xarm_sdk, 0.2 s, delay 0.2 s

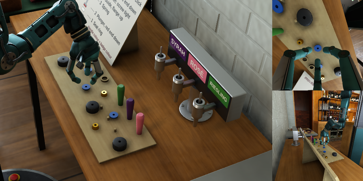R 244 251 59, 0 0 -100, -96 28 0, 37, tips 0 -27 152, 23 13 153, -24 14 153. Base. Camera 709 -799 1010, -20 72 -66, 95 30 4
arm.set_servo_cartesian([243.8, 250.6, 59.1, -179.9, 0.0, -106.5])
arm.set_gripper_position(215)
arm.move_thumb(0.0, -27.0, 152.5)
arm.move_index(23.0, 13.3, 152.5)
arm.move_middle(-23.8, 13.8, 152.7)
base.move(0.0, 0.0, 0.0)

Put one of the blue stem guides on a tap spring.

arm.set_servo_cartesian([244.1, 250.1, 26.9, -179.9, 0.0, -106.4])
arm.set_gripper_position(216)
arm.move_thumb(0.0, -27.0, 152.0)
arm.move_index(23.3, 13.0, 152.2)
arm.move_middle(-23.6, 13.8, 151.9)
base.move(-0.2, 0.0, 0.0)
